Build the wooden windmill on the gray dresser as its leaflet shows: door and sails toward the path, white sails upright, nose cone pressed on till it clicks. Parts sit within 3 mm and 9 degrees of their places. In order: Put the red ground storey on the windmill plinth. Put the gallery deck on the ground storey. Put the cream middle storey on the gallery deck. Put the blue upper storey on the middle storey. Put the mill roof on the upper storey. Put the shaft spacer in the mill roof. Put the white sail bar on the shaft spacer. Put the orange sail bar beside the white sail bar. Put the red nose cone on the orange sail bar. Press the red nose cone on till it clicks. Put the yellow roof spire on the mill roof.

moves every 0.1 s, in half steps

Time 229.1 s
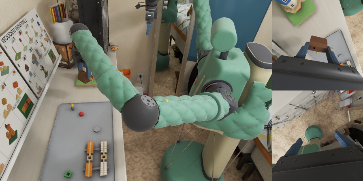C537 R527621567500600500515500599110e620567653 L441644466500600500578500437056e511607364

L491474568500464500500e469474567
L489474570500462500500e469476570
L491474568501464501500e474476569
L492472570501464501500e477474571
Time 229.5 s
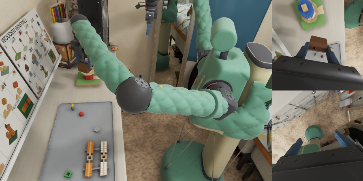C537 R527621568500600500515500599110e620566653 L438638483500600500593500464056e506601378

L492472570501462501500e477476574
L492474567500462500500e478480576
L491474565500464500500e480480577
L491476565500464500500e481482576
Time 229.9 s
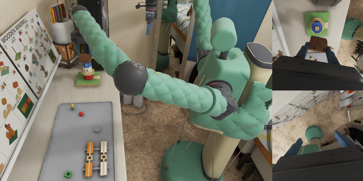C537 R527621568500600500515500599110e620567653 L436633499501600500600499492056e503594393

L493486557501468501500e484486567
L496496545501476501500e485498554
L498508526501484501500
L499514510
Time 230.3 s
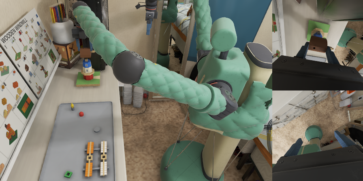C537 R527621568500600500515500599110e620566653 L434632510500600500599500512056e501592403

L501510501500498500500
hold
hold
hold
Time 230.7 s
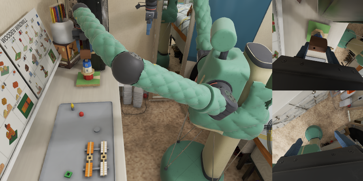C537 R527621568500600500515500599110e620566653 L434634510500600500599500513056e500592403

hold
hold
L501498493
L503498491
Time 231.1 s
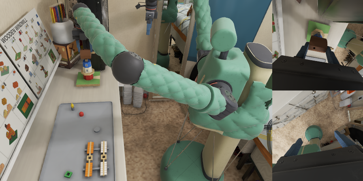C537 R527621568500600500515500599110e620566653 L434634510500600500599500513056e500593403

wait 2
L503496497
hold
L501498496
L500504497
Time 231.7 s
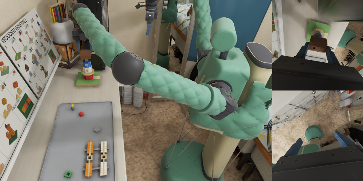C537 R527621568500600500515500599110e620566653 L434634510500600500599500513056e500593402

L500510497
L500514497
L500514497
L503512497
